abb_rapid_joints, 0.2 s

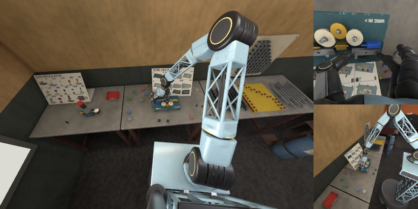R joints 7 45 30 115 -35 21 -52, 641 218 948, 7 17 -98, -14 98 16, 70, tips 0 -50 176, 30 94 176, 0 43 178, -30 94 176. Torso joints 631. Base. Camera 11 208 1771, 56 4 -83, 7 -100 0
MoveAbsJ [6.7,45.0,29.5,114.8,-34.7,21.4,-51.8], vmax, fine, tool0;
g_MoveTo 69.6;
Set_thumb [0.0,-49.8,175.7];
Set_index [30.3,94.5,176.1];
Set_middle [0.0,43.1,177.9];
Set_ring [-30.3,94.2,175.8];
Set_torso [631.3];
Set_base [0.0,0.0,0.0];

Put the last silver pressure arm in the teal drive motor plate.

MoveAbsJ [5.6,44.6,28.5,115.1,-35.1,20.9,-51.0], vmax, fine, tool0;
g_MoveTo 54.4;
Set_thumb [0.0,-37.8,174.5];
Set_index [30.3,94.7,175.7];
Set_middle [0.0,23.8,174.0];
Set_ring [-30.3,94.0,175.9];
